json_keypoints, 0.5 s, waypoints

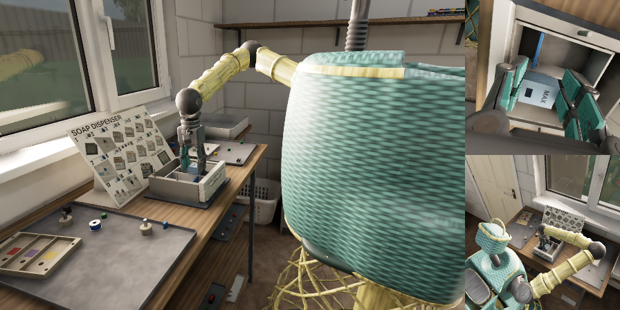R 521 58 1007, 0 -1 -100, 98 21 0, 51. Base. Camera -56 735 1397, 48 -79 -37, -85 -52 -1
{"arm": {"points": [521.1, 58.9, 1126.9, 486.9, 50.4, 1006.8, 556.1, 65.0, 1006.9]}, "base": [0.0, 0.0, 0.000]}

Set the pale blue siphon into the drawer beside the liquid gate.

{"arm": {"points": [519.2, 63.8, 1089.0, 490.5, 53.0, 969.0, 550.4, 65.6, 969.2]}}
